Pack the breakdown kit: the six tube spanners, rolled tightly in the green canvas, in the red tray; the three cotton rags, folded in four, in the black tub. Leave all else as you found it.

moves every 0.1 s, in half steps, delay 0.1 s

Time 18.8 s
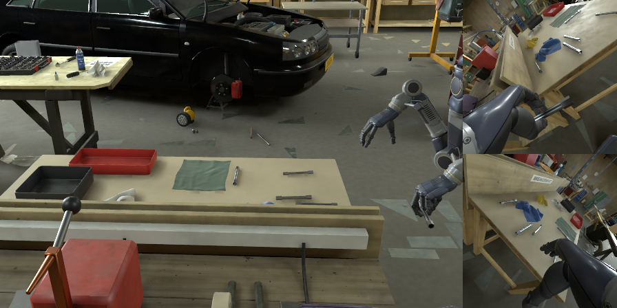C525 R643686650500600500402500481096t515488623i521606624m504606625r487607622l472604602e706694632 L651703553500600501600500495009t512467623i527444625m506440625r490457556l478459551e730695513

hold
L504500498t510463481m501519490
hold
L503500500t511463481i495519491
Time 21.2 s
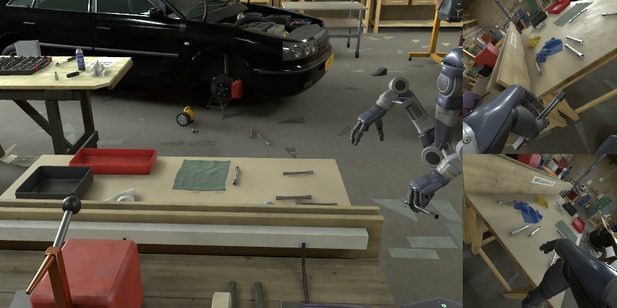C525 R629686659500600500404500471096t515488623i523606624m506606625r490541566l479539560e691694649 L647703563500600501600500504007t521466623i517439626m501447622r490457556l478459551e729695534

Lt498465482i501528487 B508441543
Lt497465482i496527488m501511494 B508440544
Li496526488m500513493 B508442543
B507446540
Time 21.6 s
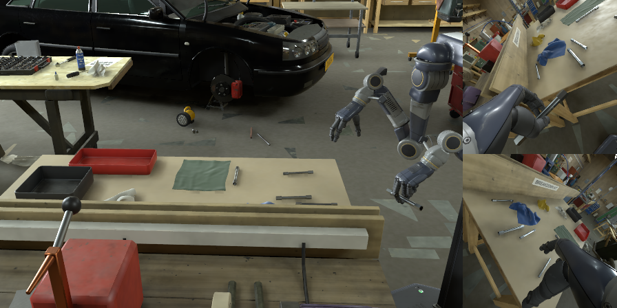C525 R610686670500600500409500459096t515488623i523606624m506606625r490541566l479539560e673694668 L640703576500600501598500517009t520466624i525440626m505443625r490457556l478459551e725695559

Lt499465481i494524488m500515491 B506451536
B505458531
Lt501464481i494522490m500516491 B504467524
B503477517
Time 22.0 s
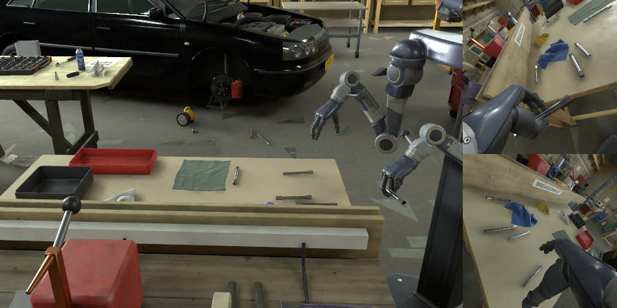C525 R593686676500600500414500449096t515488623i523606624m506606625r490541566l479539560e658694679 L633703586500600501596500528010t516467624i525442625m504441624r490457556l478459551e721695576

B502487509
hold
hold
hold
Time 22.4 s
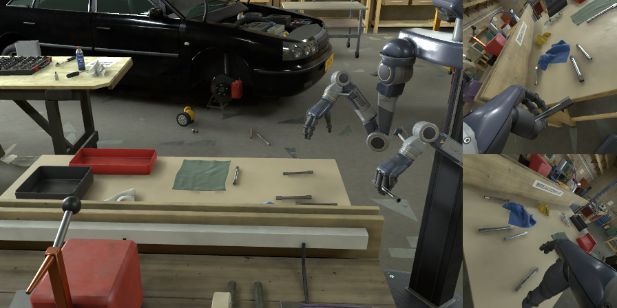C525 R589686677500600500415500447096t515488623i523606624m506606625r490541566l479539560e655694681 L631703588500600501595500530010t514468624i526443625m502442624r490457556l478459551e720695579

hold
hold
hold
hold
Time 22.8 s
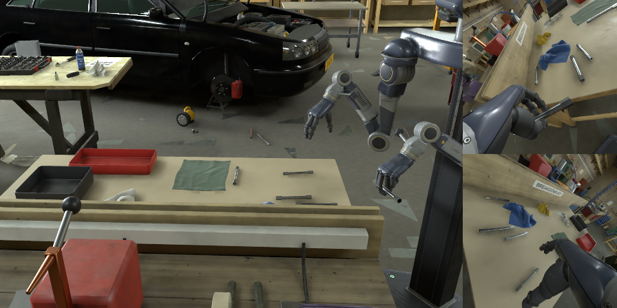C525 R589686677500600500415500448096t515488623i523606624m506606625r490541566l479539560e655694681 L631703588500600501595500530010t514468624i526443625m502442624r490457556l478459551e719695579

hold
hold
R498502479500494500500t500508501i500489501m500492500
R490506455500488500500t500512501i500485501m500488500
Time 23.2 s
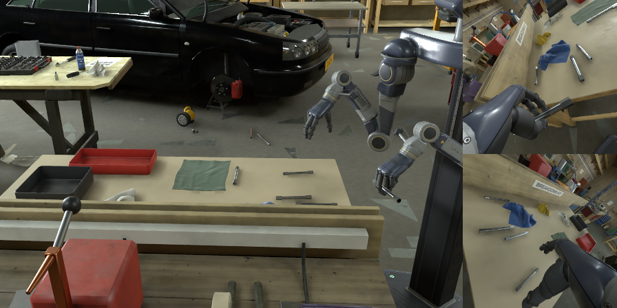C525 R589686676500600500415500447096t515488623i523605624m506606625r490541566l479539560e655694681 L631703588500600501595500530010t514468624i526443625m502442624r490457556l478459551e719695579

R485510434500484500500t500512501i501487500m500488500e494502486
R481510420500482500500t500512500i501489500m500488500e491502489 Lt504462481i493521490m503517491
R481512414499480501500t500513500i500488500m500488500e489500500
R481512414499480501500t500512500i500488500m500488500
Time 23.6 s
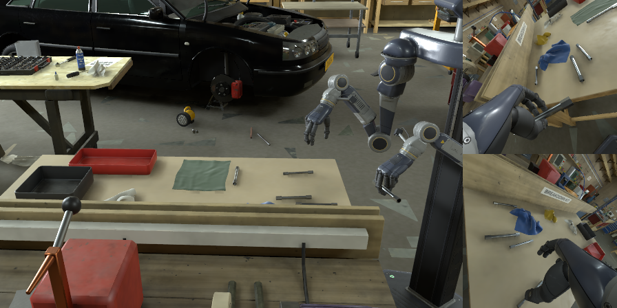C525 R585688661501600500423501437069t515504624i524586625m506590625r490541566l479539560e652694680 L631703588500600501595500530010t514468624i527444625m503442624r490457556l478459551e719695579

R481512414499480501500t500512500i500488500m501488500
R480512416500480503500t500511500i500495500m501489500
R480512416499480501500i500496500m500495500
R480512416499480501500t500502500m500496500
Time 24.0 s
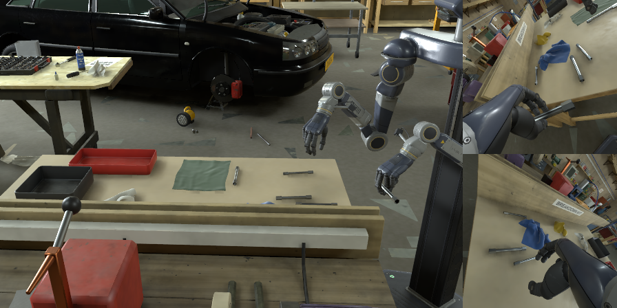C525 R580692642500600500433501425040t515519624i524574625m507575625r490541566l479539560e645693683 L631703588500600501595500530010t514468624i527445625m504441624r490457556l478459551e719695579

R480512416499480501500t500501500i500498500 Lt506461480i492520489m501517491
R480510416499480501500t501508498i499494499m500494498r500500498l500500498
R481510414499480501500t500503500i500498500m500498500r499500500l500500499
R481512414499478501500t500499500i500501500m500501500 Lt507461480i496521490m497514493
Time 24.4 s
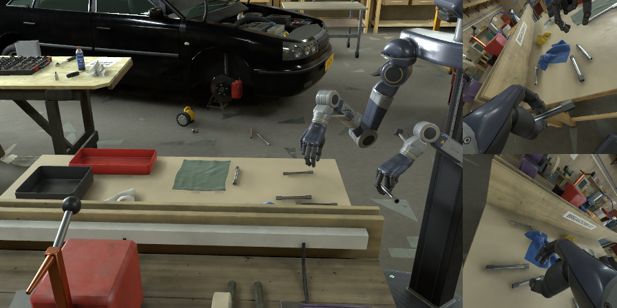C525 R575694624500600501446501416030t516524624i523569625m506570624r490541565l479539559e632689685 L631703588500600501595500530009t513468624i523444625m509442624r490457556l478459551e719695579

R480512416499478501500r500500501l500500501e433472493
R478510415499480501500i500502500e433470487
R478510415499480501500 Lt510462481i499521490m499516492
R480512416497480500500
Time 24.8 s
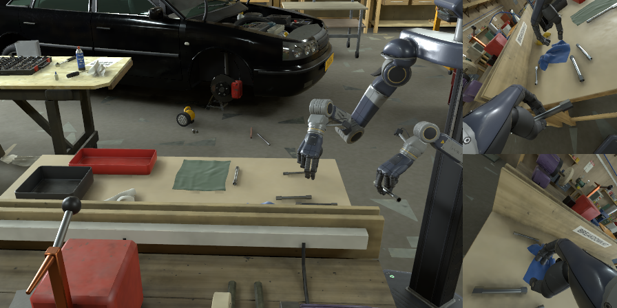C525 R571697605500600501460501408036t515522624i524572625m507572625r490540566l478539560e617683682 L631703588500600501595500530010t512467623i520443625m506441624r490457556l478459551e719695579

R478512417497480500500
R478512417499480501500 Lt508461480i494522489
R480512416499480501500
R478514417499480501500
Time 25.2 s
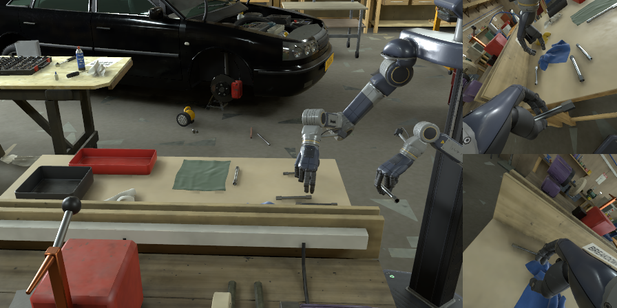C525 R566701586500600501475501403036t515521624i524572625m507572625r490540566l478539560e606676671 L631703588500600501595500530010t513468624i523443625m507441625r490457556l478459551e719695579

R480526422497480500500 Li497521489
R484540428497482500500
R488556440499482501500
R491566451497484503500 Lt508461480i493521489
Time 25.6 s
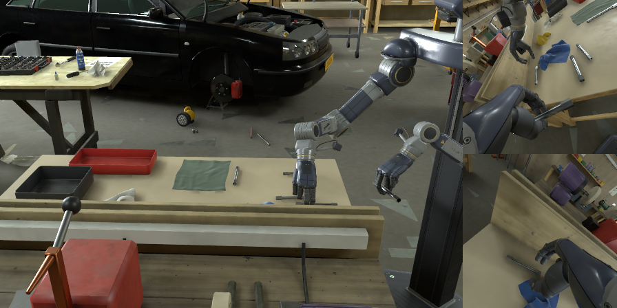C525 R562708569501600501489501401036t515521624i524572625m507572625r490540566l478539560e601669658 L631703588500600501595500530010t514468624i527445625m507442625r490457556l478459551e719695579

R494572468497490503500
R496570483
R498554496
R500536500
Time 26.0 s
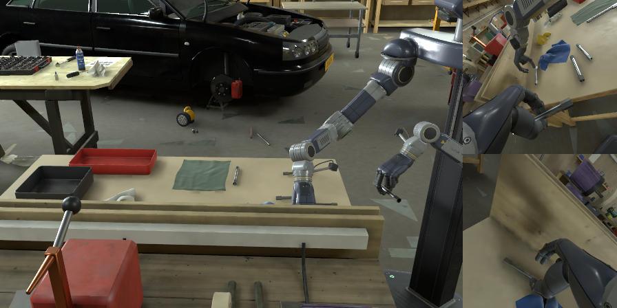C525 R560723563500600501496501400036t515521624i524572625m507572625r490540566l478539560e603670652 L631703588500600501595500530010t514468624i523443625m506442624r490457556l478459551e719695579

R501518501
hold
hold
Li496521490
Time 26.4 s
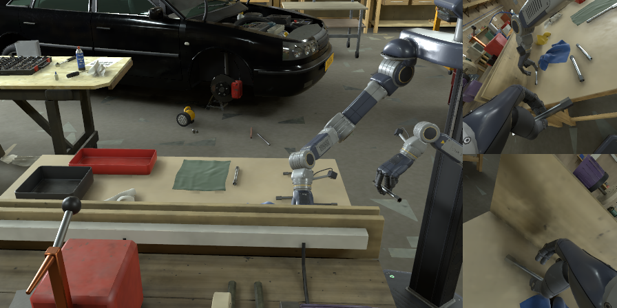C525 R560727563499600500496500400036t515521624i524572625m507572625r490540566l478539560e603670652 L631703588500600501595500530010t514468624i523443625m506442624r490457556l478459551e719695579

hold
hold
R501496501 Lt508461479i493521489
R503496503
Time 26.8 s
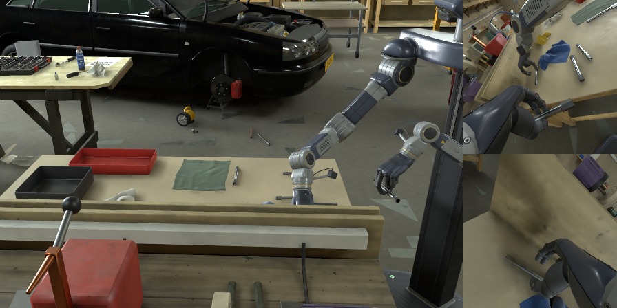C525 R560727563499600500496500400036t515521624i524572625m507572625r490540566l478539560e603670652 L631703588500600501595500530010t515468624i527444625m507442625r490457556l478459551e719695579

hold
hold
hold
R503502500
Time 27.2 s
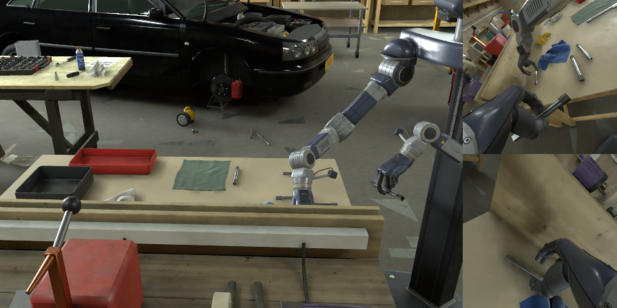C525 R561727563499600500496500400036t515521624i524572625m507572625r490540566l478539560e603670652 L631703588500600501595500530009t518467623i521441625m506443624r490457556l478459551e719695579

R503506500 Lt504462481i498524489m499513493
R503510500
R504512501
R504512501499500499500
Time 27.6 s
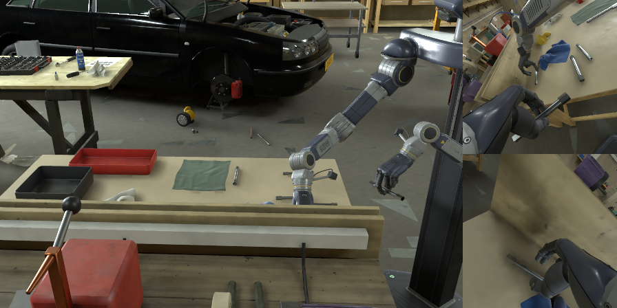C525 R561729563499600500496500400036t515521624i524572625m507572625r490540566l478539560e604671651 L631703588500600501595500530010t518467624i524441626m505443624r490457556l478459551e719695579

R504514501
R503514500
R503512500
R501510501 Lt503462480
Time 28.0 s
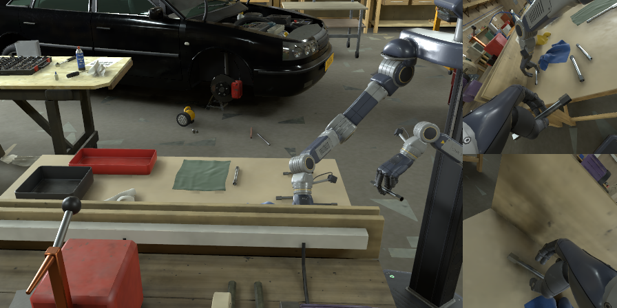C525 R561732563500600500496500400036t515521624i524572625m507572625r490540566l478539560e605671651 L631703588500600501595500530010t517467624i524441625m505443624r490457556l478459551e719695579

R503510503
R504508501
R503506500
hold
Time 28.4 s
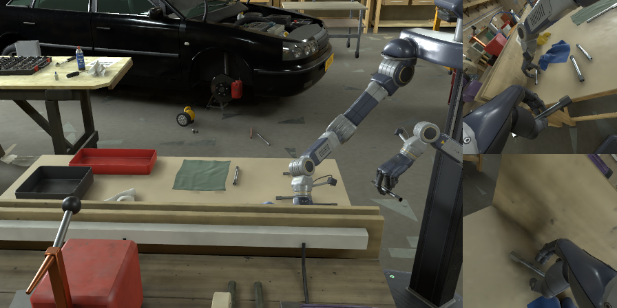C525 R561734563500600500496500400036t515521624i524572625m507572625r490540566l478539560e605671650 L631703588500600501595500530010t515467624i524442625m505442624r490457556l478459551e719695579

hold
Lt505463481m500516492
hold
Rt500504500i500496500m500496500
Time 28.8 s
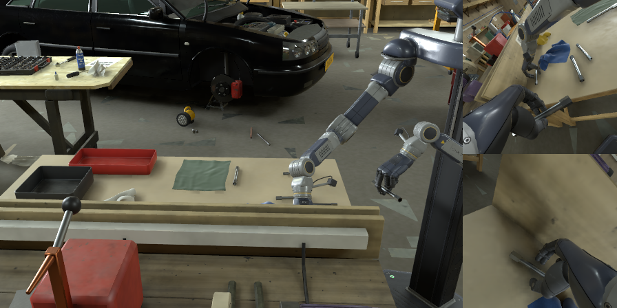C525 R561735563500600500496500400036t515521624i524572625m507572625r490540566l478539560e605671650 L631703588500600501595500530010t515467624i524442625m507441625r490457556l478459551e719695579

Rt500505500
Ri500496500m500496500
Rt500504500i500496500m500496500
Rt500503500i500496500m500496500
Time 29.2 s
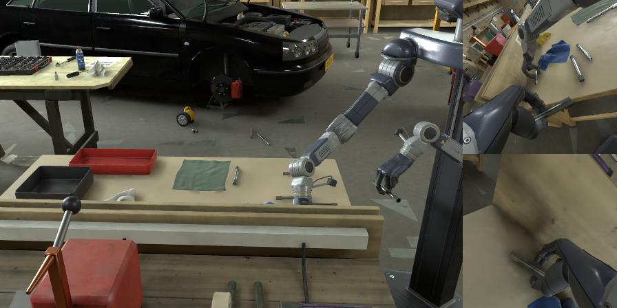C525 R561735563500600500496500400027t515526624i524568625m506568625r490540566l478539560e605671650 L631703588500600501595500530010t515467624i525443625m509441625r490457556l478459551e719695579

Rt500503500i500495500m500496500
Rt500503500i500495500m500496500
Rt500504500i500495500m500496500
Ri500495500m500495500
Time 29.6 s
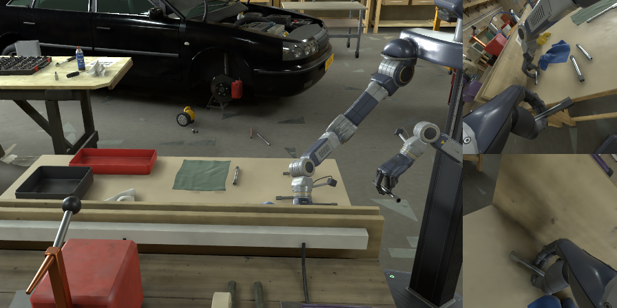C525 R561735563500600500496500400018t516530624i524562625m506563625r490540566l478539560e605671650 L631703588500600501595500530010t515467624i525443625m509441625r490457556l478459551e719695579

Rt499504500i500495500m500495500
Rt499499500i500500499m500495500
Rt501514495i499493497m499495497r500500499l501500499 Lt506462480
Rt503530487i497486494m499488493r500500497l501500497
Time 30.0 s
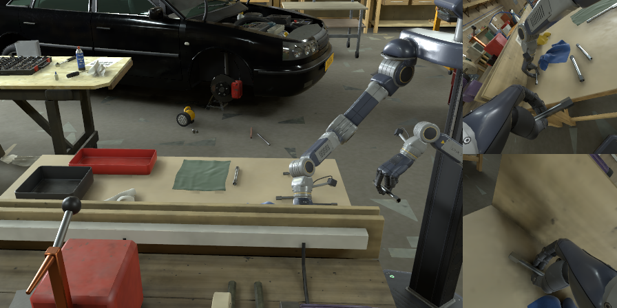C525 R561734563500600500496500400013t515531624i524558625m506559625r490540566l479539560e605671650 L631703588500600501595500530010t515467624i525443625m509441625r490457556l478459551e719695579

Rt505540479i496481492m499483490
Rt505536482i497483492m499484491r500500497l501500497
Rt504528487i498485494m497487493r500500497l501500497
Rt504528487i498484494m496485492r500500497
